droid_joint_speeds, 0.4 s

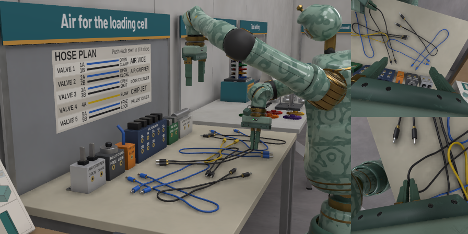R joints 82 27 -86 126 -139 99 -21, 355 -22 78, 1 23 -97, 100 -4 0, 5. L joints 133 37 -100 84 162 -129 95, 517 218 360, 0 0 -100, 0 100 0, 110. Torso joints 273. Base. Camera -11 1616 532, 39 -90 -20, -92 -40 0

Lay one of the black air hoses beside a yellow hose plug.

[0.31, -0.02, 0.42, 0.06, 0.28, 0.28, 0.34, 1.00, 0.00, 0.00, 0.00, 0.00, 0.00, 0.00, 0.00, 0.00, 0.000, 0.000, 0.000, 0.000]
